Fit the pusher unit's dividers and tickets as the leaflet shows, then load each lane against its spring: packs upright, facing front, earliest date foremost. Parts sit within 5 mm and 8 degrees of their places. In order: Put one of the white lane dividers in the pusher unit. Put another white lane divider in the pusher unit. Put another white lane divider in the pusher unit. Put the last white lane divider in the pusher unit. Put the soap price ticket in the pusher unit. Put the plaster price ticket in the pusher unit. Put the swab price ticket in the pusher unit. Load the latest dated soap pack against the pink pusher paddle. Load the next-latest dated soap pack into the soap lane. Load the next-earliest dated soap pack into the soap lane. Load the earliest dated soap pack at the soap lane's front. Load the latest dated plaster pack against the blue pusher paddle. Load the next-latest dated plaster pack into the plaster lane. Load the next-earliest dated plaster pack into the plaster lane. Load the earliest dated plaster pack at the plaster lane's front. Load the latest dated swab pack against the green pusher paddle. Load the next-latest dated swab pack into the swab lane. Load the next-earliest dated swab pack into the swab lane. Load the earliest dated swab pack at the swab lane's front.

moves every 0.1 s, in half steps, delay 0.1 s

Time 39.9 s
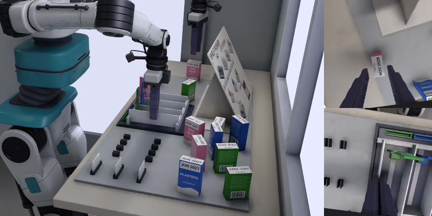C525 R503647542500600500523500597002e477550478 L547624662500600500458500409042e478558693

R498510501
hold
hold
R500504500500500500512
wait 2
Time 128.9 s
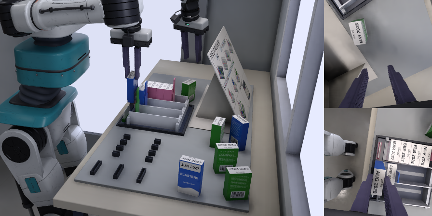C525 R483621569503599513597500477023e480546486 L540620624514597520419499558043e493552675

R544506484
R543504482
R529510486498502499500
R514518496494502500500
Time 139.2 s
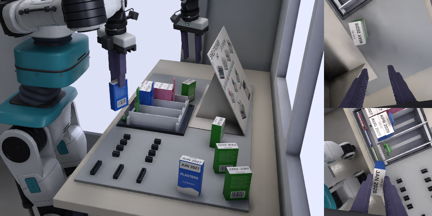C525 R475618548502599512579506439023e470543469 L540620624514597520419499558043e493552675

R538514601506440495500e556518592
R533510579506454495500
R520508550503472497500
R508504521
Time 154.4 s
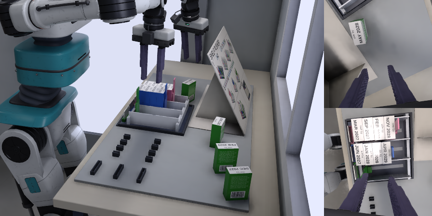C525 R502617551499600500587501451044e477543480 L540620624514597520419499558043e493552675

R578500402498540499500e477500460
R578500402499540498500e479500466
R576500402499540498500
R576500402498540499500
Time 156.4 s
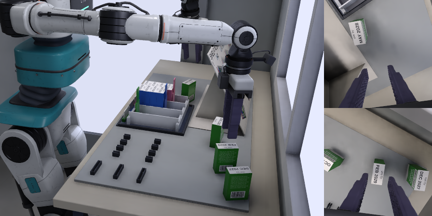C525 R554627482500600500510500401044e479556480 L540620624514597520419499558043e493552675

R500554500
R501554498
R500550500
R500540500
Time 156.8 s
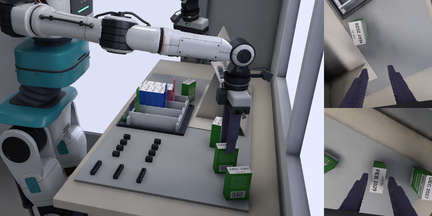C525 R554638482500600500510500401044e479561481 L540620624514597520419499558043e493552675

R500522500
hold
hold
R500500500500500500484
R500500500
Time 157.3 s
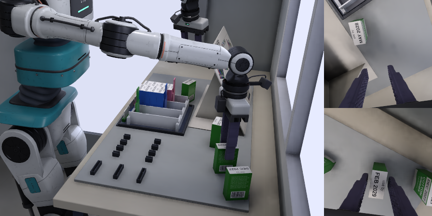C525 R554642482500600500510500401044e480563481 L540620624514597520419499558043e493552675

hold
hold
R500500500500500500497
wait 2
R499468502500500500496
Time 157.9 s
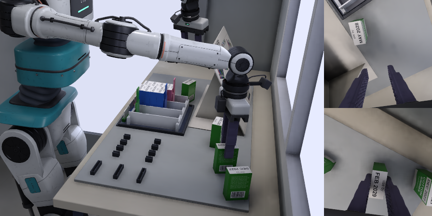C525 R554642482500600500510500401029e480563481 L540620624514597520419499558043e493552675

R495434503500498500509
R488404507500496500500
R474390515500492500500
R459390525498486499500
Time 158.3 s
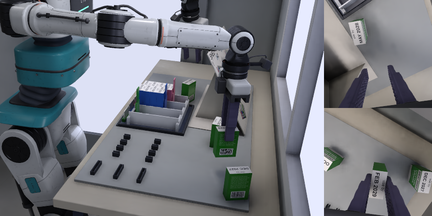C525 R552626484501600499512499401029e478556478 L540620624514597520419499558043e493552675

R441400534497480497500e456434447
R425418546497474497500e449442447
R411438552497470497500
R403460558497468497500
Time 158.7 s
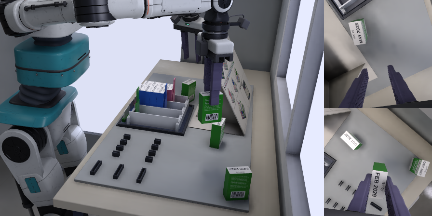C525 R538605493505600497529495404029e468542466 L540620624514597520419499558043e493552675

R399476563497466497500
R399490565495464496500
R396498567497462495500
R396502569499462496500e472488481
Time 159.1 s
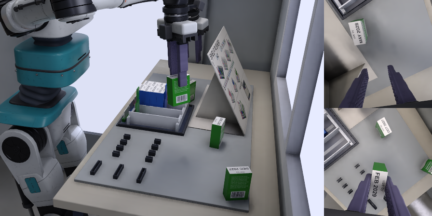C525 R516600507511599494553489416029e458537457 L540620624514597520419499558043e493552675

R396500567497464495500
R397502569497462495500
R400502574500462494500
R403500579502460494500
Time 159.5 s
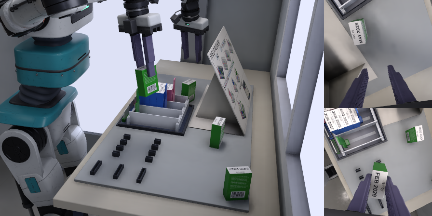C525 R494600522518598496574484435029e453534455 L540620624514597520419499558043e493552675

R409500585502458494500e522468536
R430502592500460494500
R455506595502462494500
R484528587503470497500
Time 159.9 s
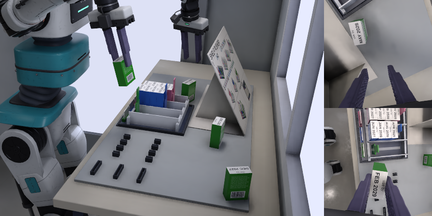C525 R477600541525597502589478460029e458528463 L540620624514597520419499558043e493552675

R505556573503478497500
R510588549503486497500
R506606529502492499500
R502596515e535550523
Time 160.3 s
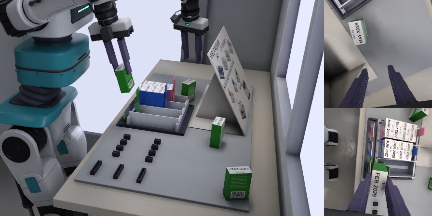C525 R477615554527596506593476473029e471531477 L540620624514597520419499558043e493552675

R500570506502498501500e520536517
R499538502
R499512502
hold
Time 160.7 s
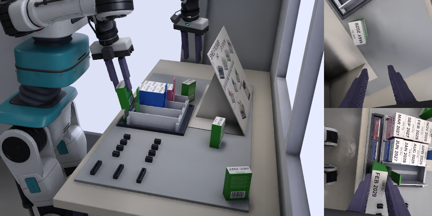C525 R477628555526596507594476474029e476539481 L540620624514597520419499558043e493552675

hold
R520502498501500498500
R536506492
R542506486
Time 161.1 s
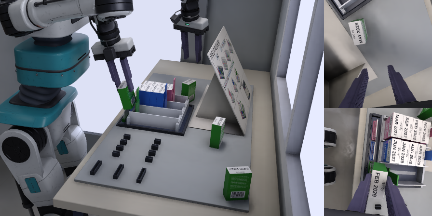C525 R481628555527596508593476474029e476540479 L540620624514597520419499558043e493552675

R539504481
R530508484497500497500
R516516494492500498500
R510526507487500502508
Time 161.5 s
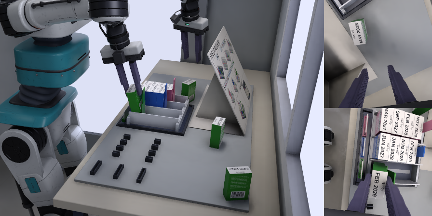C525 R487631552526596506594476475030e475542477 L540620624514597520419499558043e493552675

R509536513484500506500
R509538511486498510500
R508534507493498517500
R510524501502500528500
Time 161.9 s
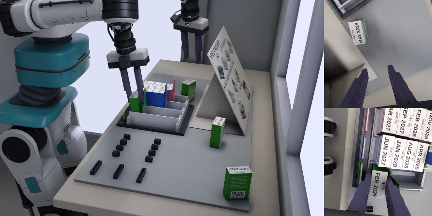C525 R488637554519598497596481478029e480545485 L540620624514597520419499558043e493552675

R509518498509500534500
R507508498506500521500
R502502501502500507500
hold
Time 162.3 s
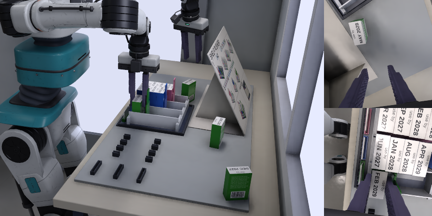C525 R490640554501600500597499477029e480550483 L540620624514597520419499558043e493552675

hold
hold
R502500501502500501510
R502500501502500501506
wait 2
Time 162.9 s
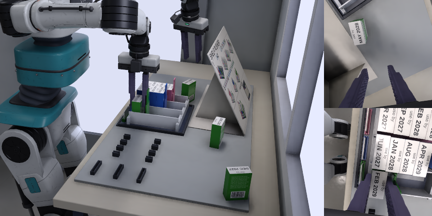C525 R490640554501600500597499477029e480550483 L540620624514597520419499558043e493552675

hold
hold
hold
hold
hold
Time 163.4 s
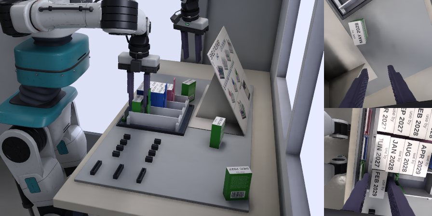C525 R490640554501600500597499477035e480550483 L540620624514597520419499558043e493552675

hold
R503472497e495478496
R507438492500502500500 L500500494
R515410479500508500500 L493500469
